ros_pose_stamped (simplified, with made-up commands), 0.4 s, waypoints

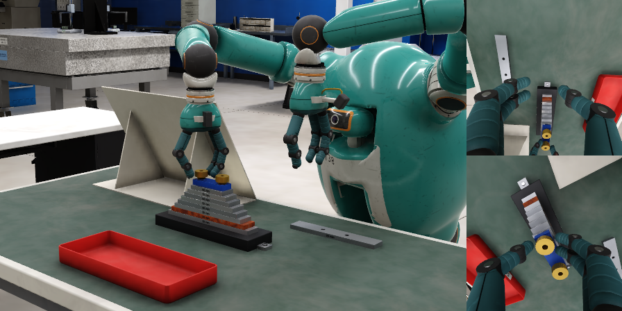R 540 -59 136, -1 0 -100, -97 23 1, 33, tips 0 -25 145, 12 25 147, -12 25 147. L 475 192 200, 1 -1 -100, 98 18 1, 42, tips 0 30 146, 12 -29 147, -12 -29 147. Base. Camera 1454 1155 499, -62 -75 -21, -77 64 1
right_pose: {position: {x: 0.5396, y: -0.0592, z: 0.1362}, orientation: {x: 0.619, y: -0.785, z: -0.003, w: 0.001}}
right_gripper: {position: 0.0326}
right_thumb: {thumb_x: 0.0000, thumb_y: -0.0250, thumb_z: 0.1450}
right_index: {index_x: 0.0115, index_y: 0.0247, index_z: 0.1465}
right_middle: {middle_x: -0.0115, middle_y: 0.0247, middle_z: 0.1469}
left_pose: {position: {x: 0.4749, y: 0.1921, z: 0.1999}, orientation: {x: 0.642, y: 0.767, z: 0.001, w: 0.007}}
left_gripper: {position: 0.0419}
left_thumb: {thumb_x: 0.0000, thumb_y: 0.0301, thumb_z: 0.1455}
left_index: {index_x: 0.0115, index_y: -0.0289, index_z: 0.1467}
left_middle: {middle_x: -0.0115, middle_y: -0.0289, middle_z: 0.1467}
base: {forward: 0.0000, left: 0.0000, turn_left: 0.000}

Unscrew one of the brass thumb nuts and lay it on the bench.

right_pose: {position: {x: 0.5387, y: -0.0606, z: 0.1368}, orientation: {x: 0.187, y: -0.982, z: -0.003, w: 0.000}}
right_gripper: {position: 0.0331}
right_thumb: {thumb_x: 0.0000, thumb_y: -0.0255, thumb_z: 0.1449}
right_index: {index_x: 0.0115, index_y: 0.0244, index_z: 0.1465}
left_pose: {position: {x: 0.4749, y: 0.1922, z: 0.2005}, orientation: {x: 0.642, y: 0.766, z: 0.001, w: 0.007}}
left_thumb: {thumb_x: 0.0000, thumb_y: 0.0297, thumb_z: 0.1456}
left_index: {index_x: 0.0115, index_y: -0.0285, index_z: 0.1464}
left_middle: {middle_x: -0.0115, middle_y: -0.0285, middle_z: 0.1464}
base: {forward: 0.0000, left: -0.0001, turn_left: 0.000}
